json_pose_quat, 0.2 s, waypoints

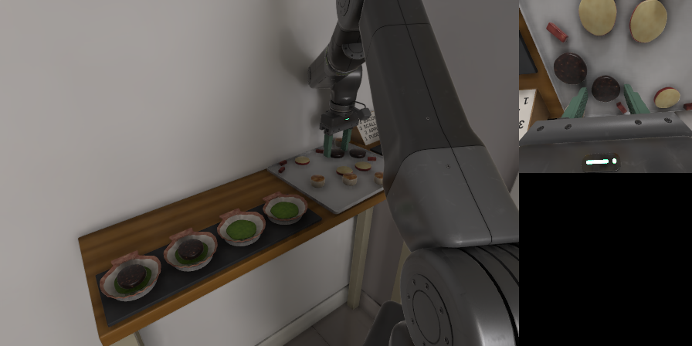R 456 -548 21, 6 -2 -100, 34 94 0, 61. Base. Camera 104 265 443, 54 -68 -49, -80 -60 -6
{"arm": {"position": [0.456, -0.548, 0.021], "rotation": [0.033, 0.173, 0.984, -0.004], "gripper": 0.061}, "base": [0.000, 0.000, 0.000]}

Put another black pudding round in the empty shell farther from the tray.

{"arm": {"gripper": 0.041}}
